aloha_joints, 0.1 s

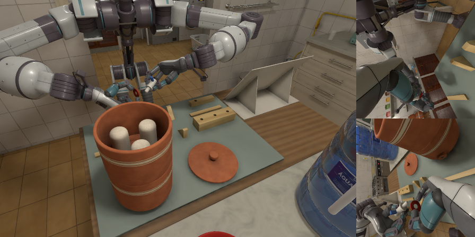R joints 93 66 -79 121 127 -40 71, 557 -62 219, -42 90 -4, 63 26 -73, 17, tips 25 31 134, 26 82 135, 9 55 81. L joints 108 61 -91 124 -31 43 30, 539 11 230, 40 -83 -40, 90 43 0, 0, tips 25 -49 151, 30 -63 154, 6 -71 154. Torso joints 462. Base. Camera 1247 -149 656, -71 28 -64, 35 94 2
[1.882, 1.062, -1.582, 2.158, -0.533, 0.743, 0.526, 0.00, 0.025, -0.049, 0.151, 0.030, -0.063, 0.154, 0.006, -0.071, 0.154, 1.631, 1.158, -1.379, 2.108, 2.213, -0.705, 1.245, 0.14, 0.025, 0.031, 0.134, 0.026, 0.082, 0.135, 0.009, 0.055, 0.081, 0.462, 0.000, 0.000, 0.000]

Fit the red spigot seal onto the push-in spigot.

[1.882, 1.062, -1.583, 2.158, -0.533, 0.742, 0.527, 0.00, 0.024, -0.067, 0.144, 0.029, -0.050, 0.148, 0.007, -0.063, 0.150, 1.616, 1.154, -1.369, 2.099, 2.242, -0.709, 1.224, 0.01, 0.024, 0.034, 0.132, 0.027, 0.077, 0.134, 0.009, 0.055, 0.081, 0.462, 0.000, 0.000, 0.000]
